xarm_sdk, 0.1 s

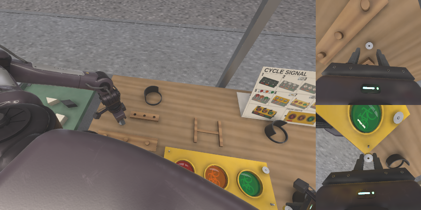R 272 -386 158, 0 1 -100, 93 -37 0, 26. L 317 372 59, 0 0 -100, 45 89 0, 50. Base. Camera 115 32 744, 47 25 -85, 47 -88 0
right.set_servo_cartesian([272.5, -385.9, 157.8, -179.8, -0.3, 68.3])
right.set_gripper_position(203)
left.set_servo_cartesian([317.0, 372.3, 59.2, -179.9, -0.2, 153.1])
left.set_gripper_position(383)
base.move(0.0, 0.0, 0.0)

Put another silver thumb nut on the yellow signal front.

right.set_servo_cartesian([273.7, -383.1, 153.2, -179.8, -0.4, 68.3])
right.set_gripper_position(141)
left.set_servo_cartesian([316.2, 373.5, 59.0, -179.9, -0.2, 156.8])
